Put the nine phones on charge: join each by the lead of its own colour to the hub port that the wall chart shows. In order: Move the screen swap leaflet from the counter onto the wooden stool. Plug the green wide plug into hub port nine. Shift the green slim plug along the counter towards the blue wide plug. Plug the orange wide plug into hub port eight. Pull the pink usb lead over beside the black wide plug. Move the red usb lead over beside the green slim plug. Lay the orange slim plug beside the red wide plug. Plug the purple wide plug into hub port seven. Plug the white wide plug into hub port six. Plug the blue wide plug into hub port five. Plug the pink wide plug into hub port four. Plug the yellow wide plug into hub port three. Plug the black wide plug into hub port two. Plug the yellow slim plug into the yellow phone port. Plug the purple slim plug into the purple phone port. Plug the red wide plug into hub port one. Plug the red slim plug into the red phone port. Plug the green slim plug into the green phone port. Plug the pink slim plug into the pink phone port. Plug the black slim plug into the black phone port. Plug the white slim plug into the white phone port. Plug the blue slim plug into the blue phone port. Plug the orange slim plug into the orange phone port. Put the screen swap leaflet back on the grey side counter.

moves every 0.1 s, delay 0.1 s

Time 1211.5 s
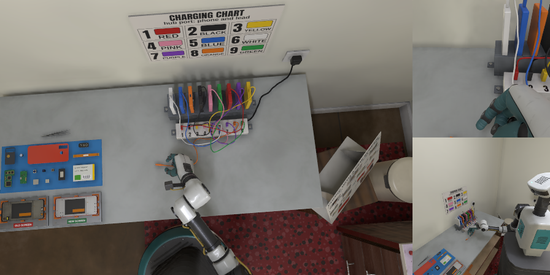C580 R460805275438579504511504599011t515529624i515565625m506544575r490540566l478539559e521771175

R498504499
hold
hold
R493506501501499500500
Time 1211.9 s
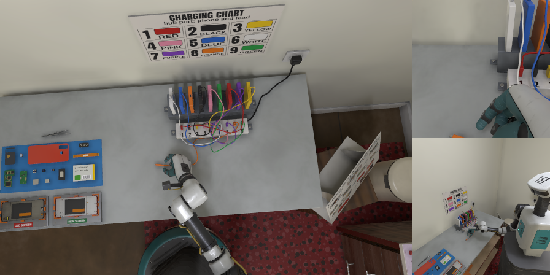C580 R458807275439579504511503599011t515529624i515565625m506544575r490540566l478539559e518771174

R487512502502498500500
R485513503503498500500
R488512502
R492510501
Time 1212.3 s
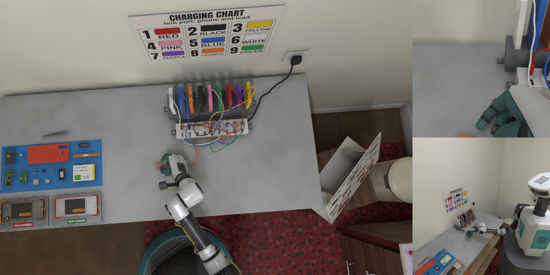C580 R454811276438579505509501600011t515529624i515565625m506544575r490540566l478539559e514772174

R496509500
R498508500
R498507499
R498505499
